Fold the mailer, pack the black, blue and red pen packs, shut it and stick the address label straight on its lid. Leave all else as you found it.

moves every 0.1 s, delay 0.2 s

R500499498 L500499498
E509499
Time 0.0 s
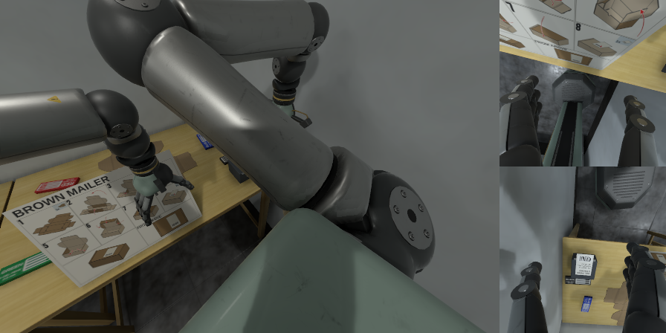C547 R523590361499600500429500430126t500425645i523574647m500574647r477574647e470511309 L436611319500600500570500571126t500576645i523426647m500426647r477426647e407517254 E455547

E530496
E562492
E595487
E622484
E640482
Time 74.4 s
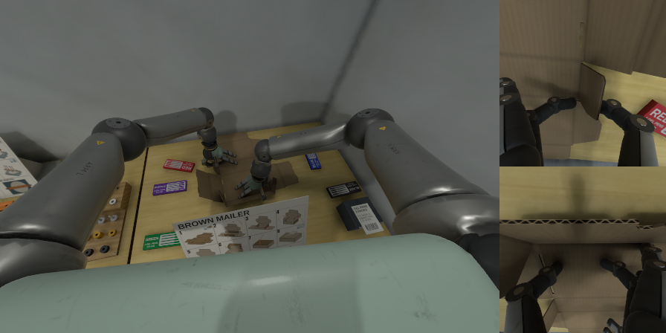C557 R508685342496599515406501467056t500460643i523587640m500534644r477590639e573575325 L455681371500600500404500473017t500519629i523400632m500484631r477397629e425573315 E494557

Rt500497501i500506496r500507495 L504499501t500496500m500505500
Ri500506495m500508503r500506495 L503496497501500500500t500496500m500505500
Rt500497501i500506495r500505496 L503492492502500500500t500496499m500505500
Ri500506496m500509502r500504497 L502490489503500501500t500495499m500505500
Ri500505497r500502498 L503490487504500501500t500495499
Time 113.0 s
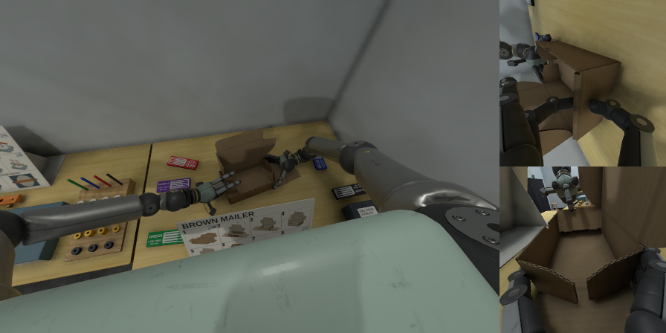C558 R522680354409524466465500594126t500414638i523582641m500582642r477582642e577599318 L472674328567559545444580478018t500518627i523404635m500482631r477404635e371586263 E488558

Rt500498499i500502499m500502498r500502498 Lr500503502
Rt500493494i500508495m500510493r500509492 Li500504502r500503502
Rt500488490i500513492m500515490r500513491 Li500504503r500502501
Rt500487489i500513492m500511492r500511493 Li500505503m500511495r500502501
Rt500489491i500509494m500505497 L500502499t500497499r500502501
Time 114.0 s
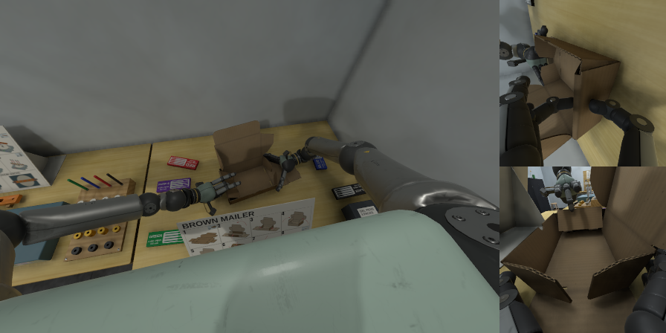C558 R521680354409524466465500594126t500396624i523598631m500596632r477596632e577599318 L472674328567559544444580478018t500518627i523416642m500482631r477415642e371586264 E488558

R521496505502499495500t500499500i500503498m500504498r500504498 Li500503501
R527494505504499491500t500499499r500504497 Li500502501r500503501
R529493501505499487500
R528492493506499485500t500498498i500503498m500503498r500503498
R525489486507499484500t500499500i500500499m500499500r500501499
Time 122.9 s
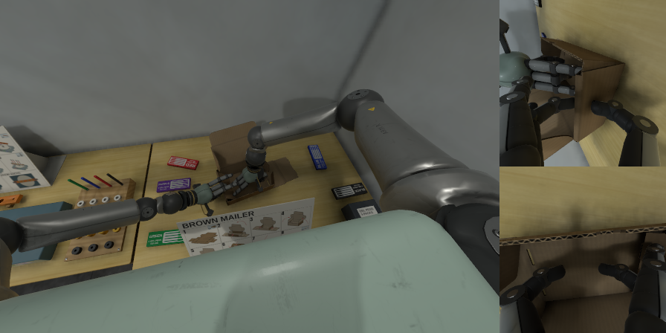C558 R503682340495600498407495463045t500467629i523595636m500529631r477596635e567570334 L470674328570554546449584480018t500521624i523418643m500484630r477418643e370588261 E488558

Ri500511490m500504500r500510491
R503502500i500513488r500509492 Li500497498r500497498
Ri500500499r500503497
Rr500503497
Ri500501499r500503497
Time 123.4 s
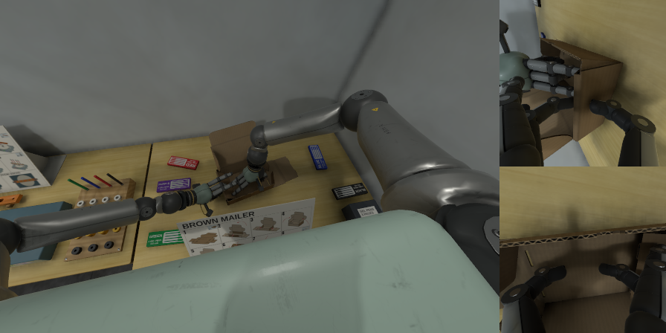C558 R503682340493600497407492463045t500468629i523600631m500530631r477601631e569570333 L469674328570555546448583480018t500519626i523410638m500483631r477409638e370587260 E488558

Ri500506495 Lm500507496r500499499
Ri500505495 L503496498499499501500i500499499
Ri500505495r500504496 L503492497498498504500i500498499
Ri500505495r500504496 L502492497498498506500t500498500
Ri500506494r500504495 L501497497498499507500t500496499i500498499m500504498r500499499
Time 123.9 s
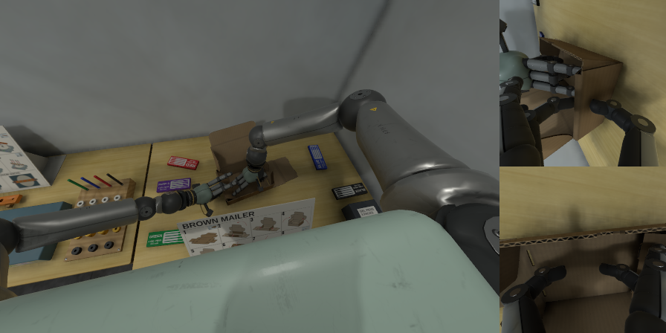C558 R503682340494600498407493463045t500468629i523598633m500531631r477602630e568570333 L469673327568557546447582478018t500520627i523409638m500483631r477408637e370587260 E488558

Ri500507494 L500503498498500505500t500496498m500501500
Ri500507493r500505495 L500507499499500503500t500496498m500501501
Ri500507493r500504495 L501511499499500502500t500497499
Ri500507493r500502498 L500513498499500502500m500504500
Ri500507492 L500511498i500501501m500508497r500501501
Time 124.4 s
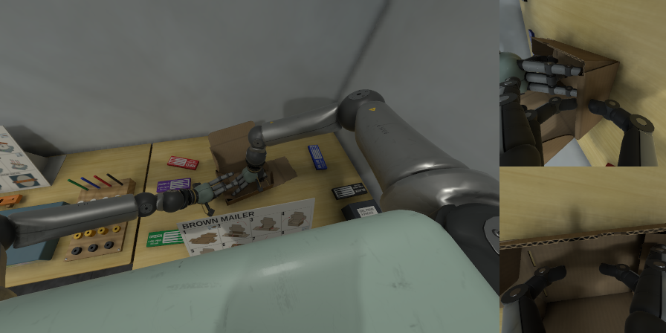C558 R503682340494600498407494463045t500468629i523599632m500531631r477602629e568570333 L469673327562564545440576475013t500517626i523407636m500486629r477407636e370585262 E488558

Li500503502m500511496r500503502
Ri500508492 L500506498t500500502i500504502m500513495r500504503
Ri500508491r500502498 Lt500499502i500503502m500514494
Ri500508491 Li500502501r500503502
Ri500508491 L501500498501499498500t500500501i500500501m500506498r500501500
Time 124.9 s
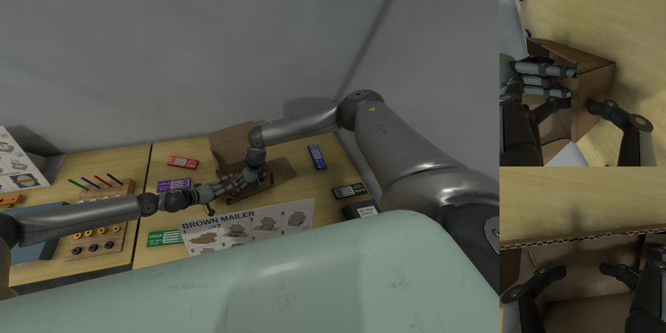C558 R503682340495600498407494463045t500468629i523601631m500531631r477602630e567570333 L469675327562565545439575475016t500515624i523410639m500481632r477409638e370586263 E488558

Ri500508490 L502493498502499494500t500504504i500487490m500503499r500487490
Ri500509489 L502488498502499493500t500499502i500490493m500510495r500489492
Ri500510488r500502498 L501486499503499494500t500495499i500496496m500513492r500497498e496496495
Ri500508489 L501490498502500496500t500495498i500501500m500507496r500505504
Ri500509488r500502499 Lt500496499i500501501m500501500
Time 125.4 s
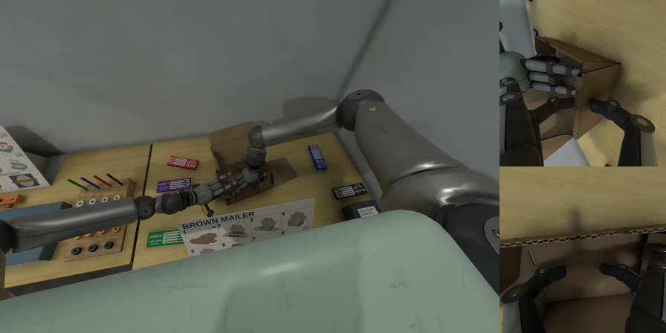C558 R503682340495600498407494463045t500468629i523603629m500531631r477602630e568570333 L469673326564561546443579475018t500518628i523403634m500483631r477402633e369586259 E488558

Ri500509488r500502498 Li500503503m500497502r500503502
Ri500508488 Lt500500501m500500501
Ri500506490r500501499 Lt500498500i500500499m500503499
Ri500505492 Lm500503499
Ri500504493 Lt500499502i500492493m500498502r500491493
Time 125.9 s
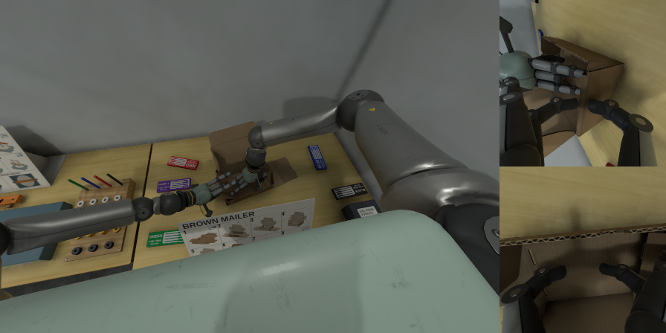C558 R503682340495600498407494463045t500468629i523609622m500531631r477602630e568570333 L469671326566558547446581477011t500516627i523405636m500487629r477407637e368585259 E488558

Ri500504494 L502500500i500490491
Ri500503494 L500503500500501501500t500499502r500492494
Ri500503495r500502498 L500505499499501503500
Ri500503495 L499506499499500503500i500496496m500499500
Ri500502495 L499505499499500502500
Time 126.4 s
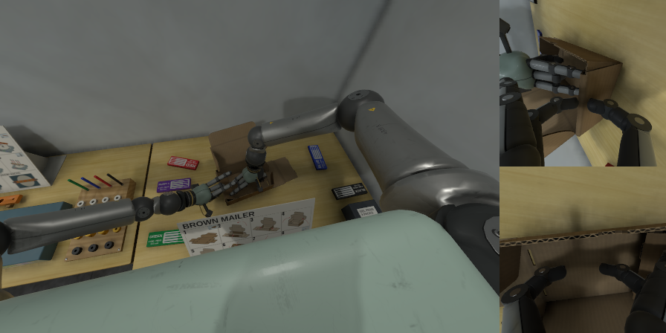C558 R503682340495600498407494463045t500468629i523610621m500531631r477602630e568570333 L468672326566559547445580477011t500515628i523401633m500487631r477399630e369585259 E488558

Ri500502496
Ri500502496 L500502499
Ri500502496 L500499499500500500500i500496496m500503500
Ri500502496 Lm500504500
Ri500502496
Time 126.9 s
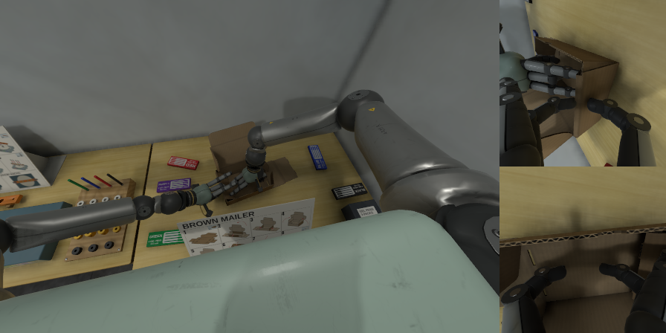C558 R503682340494600498407494464045t500468629i523609623m500531631r477602629e567570333 L468673326565561546443579476014t500515629i523402633m500484631r477397629e369585260 E488558

Ri500502496 Lt500500499i500496496
Ri500502496r500501499 Lm500504499
R501500500500500500500t500504500i500497502m500498500 L500502499
Rt500502500i500495505m500499500r500501500 L498506499499500502500
R502500500500500501500t500505499i500495505m500493498r500499502 L495510498498500504500i500496496
Rt500509497i500495504m500487495r500495504 L494512498498500505500
R501500500t500513496i500494505m500481492r500494505 L495512498498499505500m500507499
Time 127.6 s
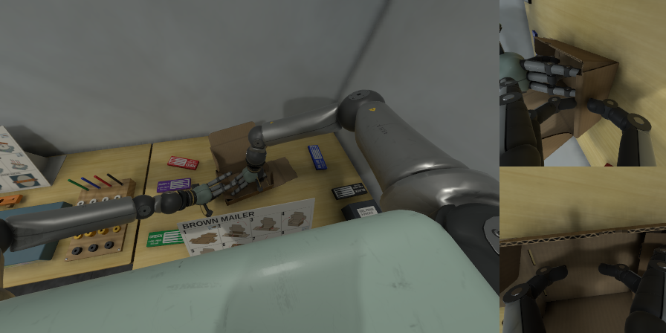C558 R503682340494600498407493464042t500470629i523602629m500529631r477602629e568570333 L468673326564562545442578476014t500515629i523402633m500483631r477397629e369585260 E488558

Rt500510497i500493506m500487495r500492507 L496511498i500493494m500511498
Rt500496502i500508493m500508504r500508493 Lm500513498
Ri500512490r500509492 Li500496496m500515498
Rr500507494 Li500499499m500516498
Ri500507494 Lm500518497
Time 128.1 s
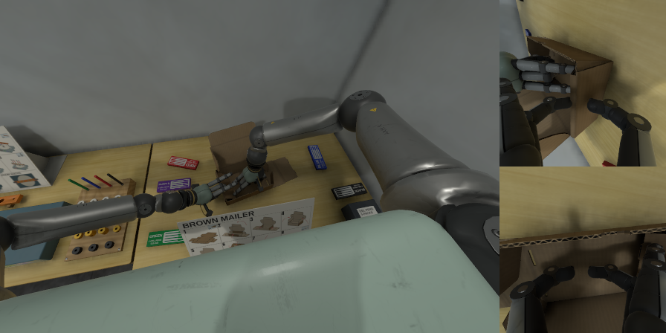C558 R503682340493600498407493463022t500478627i523598633m500518628r477598633e568571334 L467675326562565545439575475020t500516628i523397629m500478631r477397629e369585262 E488558

Ri500503497r500502498 Li500497497m500519497
Ri500502497r500501499 Li500497498m500520496
Ri500499500 Lm500520496
R500499500t500502500i500499501m500499500 Li500499499m500521495
R506494504501499497500i500499502 Lm500521495
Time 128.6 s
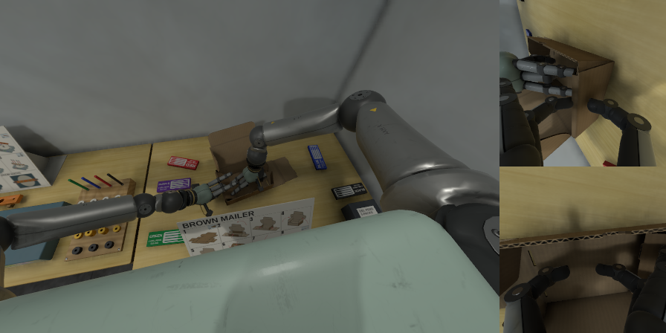C558 R503682341493600498407493463035t500473628i523605627m500526630r477603629e568571334 L467674327562565545439575475017t500516628i523398630m500480631r477397629e369585262 E488558

R514487509502498494500t500503500i500499502m500496499r500498501 Lm500521494
R517480511502499494500m500497499 Lm500521494
R516476508t500499500m500501500r500500501 Lm500522493
R514474507t500495500m500505501r500501499
R514477506t500498500m500502501 Lm500522493
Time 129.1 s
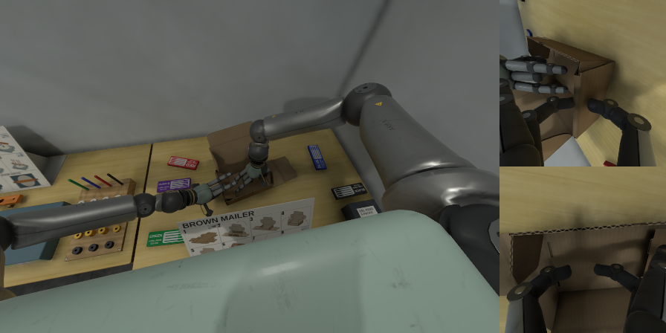C558 R508677343499600500408499462030t500475628i523603629m500523630r477601630e569567334 L467674327562564545439576475015t500516629i523397629m500482631r477397629e369585262 E488558

R513482505t500496501i500501499m500504501r500501500
R512485506t500499500m500501500
R512486506500499499500t500496500m500504500 Lm500521493
R512487505t500499500m500499500 Lt500500501
R512488504499501500500t500497500m500503500e510490498 L498511498499500501500m500522492
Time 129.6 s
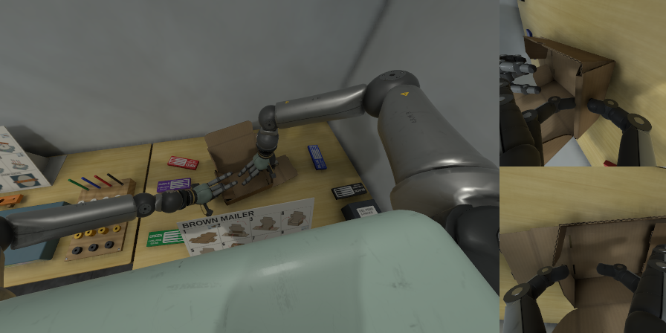C558 R515666347500600500407500462038t500471629i523601630m500527631r477603629e577559334 L467674327562565545439575475014t500516628i523397629m500484631r477397629e369584262 E488558

R512489504498503500500t500499500i500502498m500501500e509491498
R512489504497505500500t500496500m500504500e508493498 L498510498t500501503m500522491
R511491503496507500500t500498502m500501500
R511493502494509499500t500497501m500503501
R512494501493510499500t500498503m500499500 L498511498t500500503m500521490
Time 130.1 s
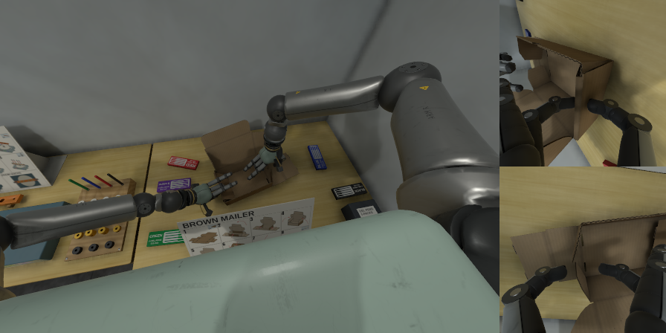C558 R522659349500600497406499466044t500468629i523601631m500530631r477603629e583555333 L467674327561565545439575475013t500516628i523397629m500485632r477397629e369584262 E488558

R511495500492511499500t500497502m500503503
R510495500492512499500t500497504m500502502 Lm500521489
R510495500492513500500t500496505m500506506e504497499 Lt500500504
R511496500492513500500t500496506m500502502e503492499
R511496500492513500500t500497503m500504504e503493500 Lm500521489
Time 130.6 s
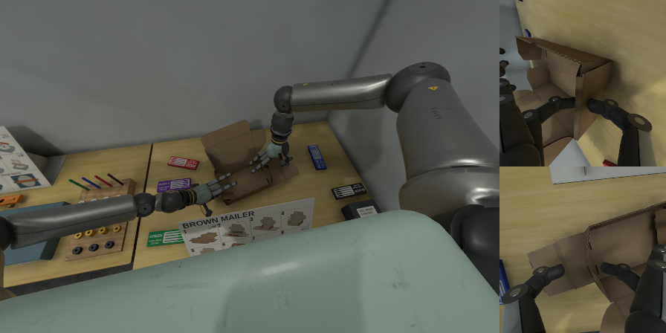C558 R528656349499599483401497487051t500464633i523601631m500533633r477603629e586554331 L467674327561565545438575475013t500516628i523397629m500485632r477397629e369584262 E488558

R511496500491513500500t500498503m500500501 Lm500521488
R511498501491513500500m500503504
R510499501492513500500t500498503m500501502
R510500501492513501500t500499501m500503504
R509500501492513502500t500499501m500501501 Lm500522488
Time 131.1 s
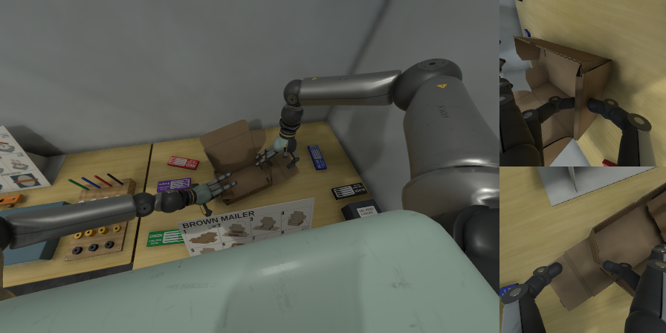C558 R534654349492595469401496513061t500460639i523601631m500538639r477603629e589552330 L466674327561566545438575475013t500516629i523397629m500484631r477397629e369584262 E488558

R508502502492514503500t500499502m500503505 Lt500500504
R508503503492515503500t500499501m500501502 Lm500522487
R508505503492515504500t500498503m500503504
R508506503493515504500t500499500m500500501
R508508503493515505500t500497503m500503503
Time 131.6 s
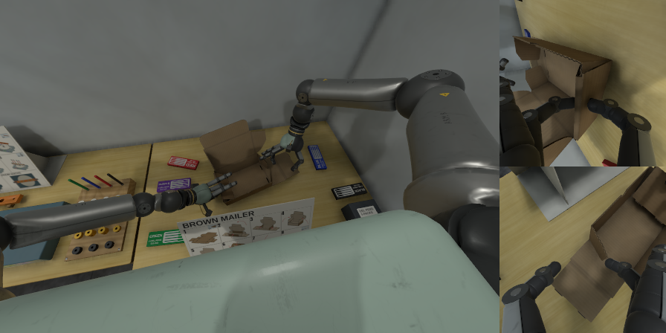C558 R538655350478589459408496539067t500457642i523601631m500542643r477603629e593556328 L466674327561566545438574475014t500516629i523397629m500484631r477397629e369584262 E488558

R507509504493515506500t500500501m500500501 Lt500500503m500522486
R506510504493516506500t500497502m500503502
R504511504493517507500t500500501m500500501
R504513505492518508500t500496501m500504501
R503515505492519509500t500500501m500500501
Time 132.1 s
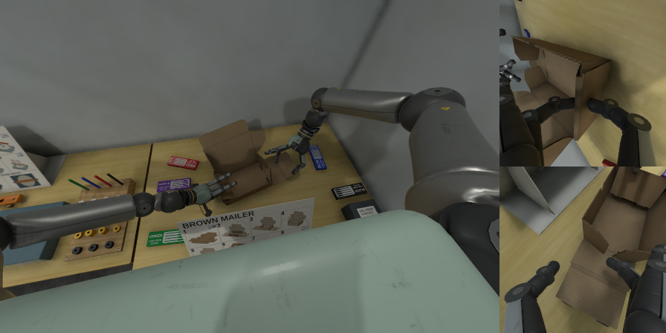C558 R541660352457579457424494565074t500454644i523601631m500545646r477603629e599563325 L466674326561566544438574475014t500516629i523397629m500484631r477397629e369584262 E488558

R499518506491520511500t500496500m500503500 Lt500499502
R494520507489520514500t500499500m500501500
R487522507489519516500t500495500m500505500 Lm500523486
R481522507489517517500t500499500m500501500
R479521506490514516500t500496500m500504500 Lt500498502
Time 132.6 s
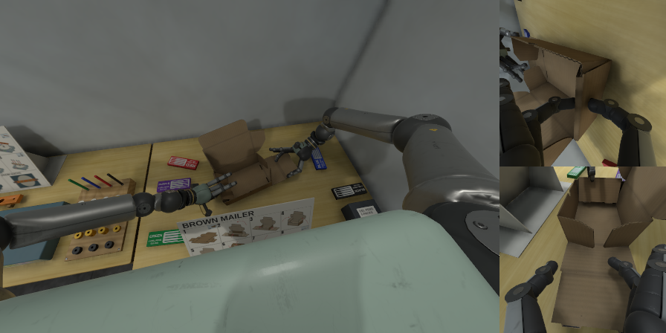C558 R540669355427559465454495589079t500451645i523601630m500547647r477603629e601576319 L466674327561566544438574475014t500516629i523397629m500485630r477397629e369584262 E488558

R478521505491513516500t500494500m500506500
R485513503494509511500t500490500m500509500
R494505500t500488500m500511500 Lt500498501
Rt500488500m500511500r500500499
R500500499500500500500t500488499m500511499 Lt500497501
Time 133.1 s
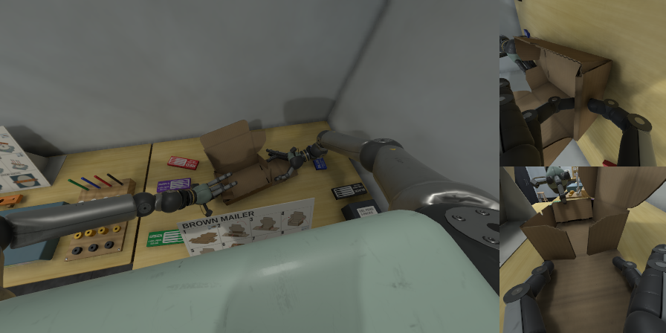C558 R531678358409534476475500597096t500443645i523601630m500556647r477603629e589594317 L466674326561566544438574475014t500516628i523397629m500484630r477397629e369584262 E488558

R500500500t500491500m500510499r500500499
Rr500501499 Lm500524486
Rt500495500r500503498
Rr500503498
Rr500497503
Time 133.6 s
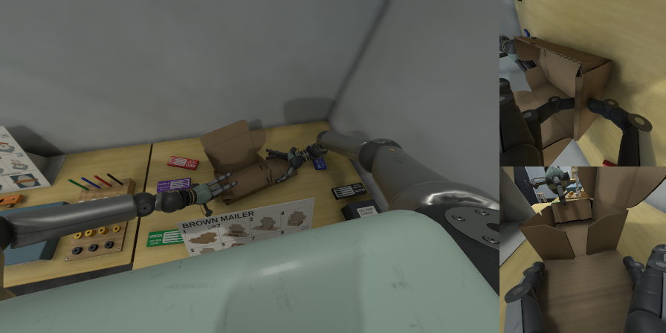C558 R530678359409534476475500597124t500429645i523601630m500571646r477603628e589595317 L466674327561566544438574475014t500516628i523397629m500484630r477397629e369584262 E488558

Rt500494497m500505498 Lt500496501
Rt500485492m500515493r500497503
Rt500476485i500503497m500524487r500499500
Rt500476483i500504496m500525485
Rt500483486m500517488r500500499 Lm500525486
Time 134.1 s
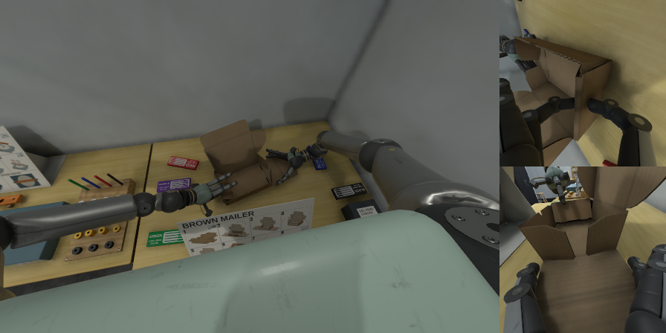C558 R530678359409534476475500597126t500422643i523601630m500577644r477602629e589595317 L466674327561566544438574475014t500516628i523397629m500484630r477397629e369584262 E488558

Rt500490491
hold
Lt500495501
Lt500495500
Rr500502499 L501508499
L504506500
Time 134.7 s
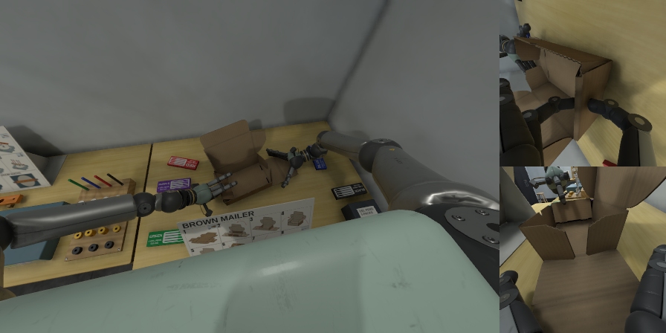C558 R530678359409534476475500597126t500398625i523603629m500601629r477601629e589595317 L466674327561566544438574475014t500516628i523397629m500484630r477397629e369584262 E488558

L506504501m500526485
Rr500499500 L507502501
Lt500494500
Rr500499500
Lm500524483
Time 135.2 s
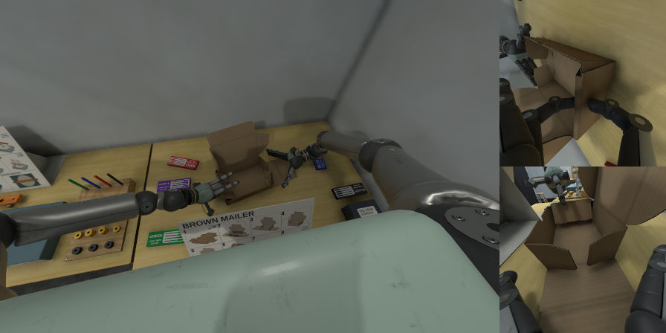C558 R531678358409534476475500597126t500398625i523603629m500601629r477603628e589595316 L468674327560566544437574474015t500517629i523397629m500485632r477397629e370584263 E488558

Lt500492498
L500504499t500493498m500522484
Rr500502498 L501503499500498499500
R498500499500499501500t500501502i500498501m500499501r500501500 L502502500500496499500m500521484
R491502500499496503500t500502502i500499500r500499501 L503501500500496499500t500494498m500519484
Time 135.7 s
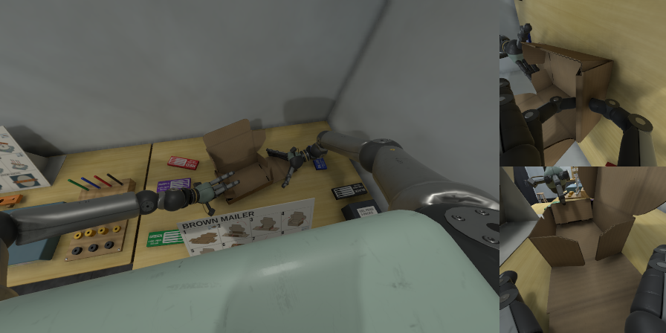C558 R531678358409534476475500597126t500398625i523603629m500601629r477600630e589595316 L469674327560566544438574474014t500518629i523397629m500486631r477397629e370584263 E488558

R483503502498493506500t500505504i500498501m500497502r500496503 L503500500500496499500m500518484
R478503503498492507500t500508505i500498500m500495503r500494504 Lt500493497m500517485
R478502500498492505500t500508506i500499500m500495504r500494504 L500501499501499499500
R481501494499494503500t500499499i500504495m500501499r500501499e475512496 Lm500516486
R483500491500496501500i500506494e494503499 Lt500493497m500515486
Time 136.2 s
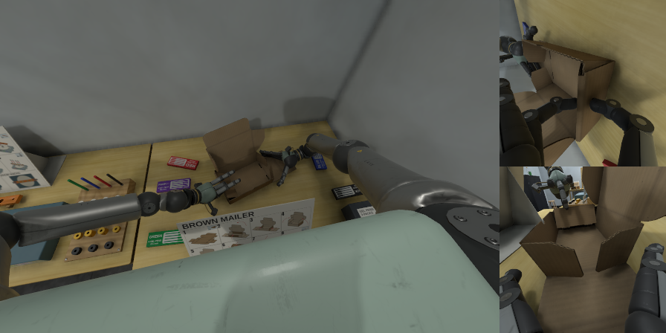C558 R523679359409526466465500594126t500403629i523595636m500597632r477597632e573599319 L470673327558567547439574470015t500519630i523397629m500487630r477397629e370585262 E488558

R485500492500496500500i500506494r500503497e496500500 Lm500515487
R485500492500496500500t500499500i500506493m500499500r500499500e491502500
R489500492i500503497m500499501r500499501 Lm500514489
R494499494t500503503i500499500m500498501r500499501 Lt500492498m500513489
Ri500498501 L501499502m500513490
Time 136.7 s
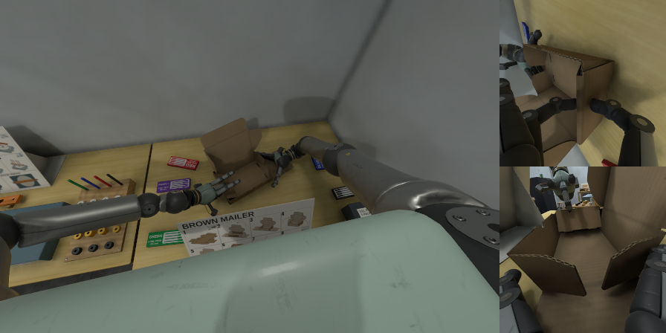C558 R515680357412524460458500591126t500401628i523602629m500597632r477597632e566602318 L470674327557567547439573470015t500519628i523397629m500486629r477397629e370586262 E488558

R499498495t500503502i500498501
R500498496500498500500m500499501 Lm500512491
Lt500492499
R499499495i500499500 Lm500512492
R500499496500498500500i500499500 Lm500511493
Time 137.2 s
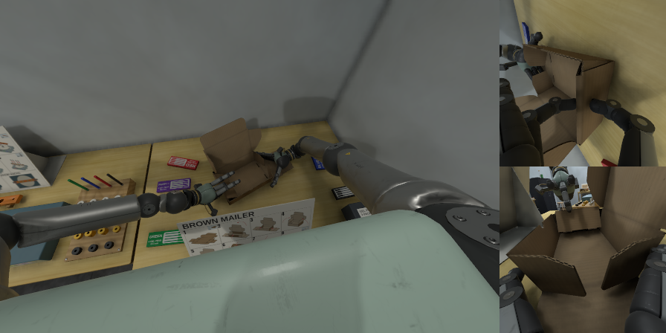C558 R516680357412524460458500591126t500405631i523601630m500597632r477597632e566602319 L470674327557567547439573470015t500519628i523397629m500486628r477397629e370586262 E488558

R500498496i500499500
R500498496i500499500 Lm500511493
Ri500499500 Lm500511494
R500499496i500499500 Lt500493499
Ri500499500 Lm500510494
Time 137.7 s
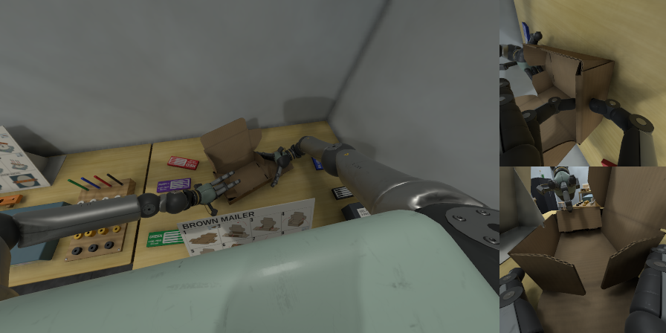C558 R516680357412524459458500591126t500405631i523601630m500597632r477597632e565602318 L470674327558567547439574470015t500518629i523397629m500485629r477397629e370586262 E488558

R499498496i500499500 Lm500510494
Ri500499500
Ri500499500 Lm500510495
Ri500499500
Ri500499500 Lt500494498m500509495
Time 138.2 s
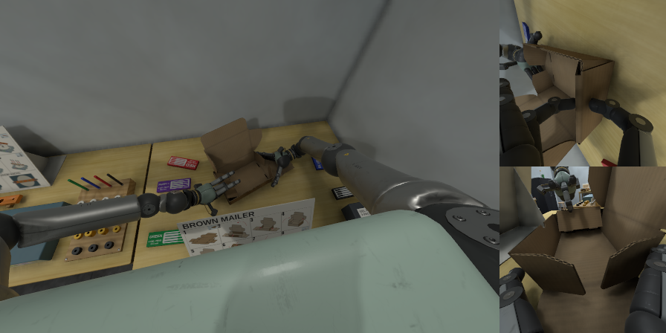C558 R517680357412524459458500591126t500405631i523601630m500597632r477597632e565602318 L470674327558567547439574470016t500518629i523397629m500484629r477397629e370586262 E488558

Ri500499500
Ri500499500 Lm500509495
Ri500499500
Ri500499500 Lt500495498m500509496
Ri500499500 Lm500508496
Ri500499500
Ri500499500
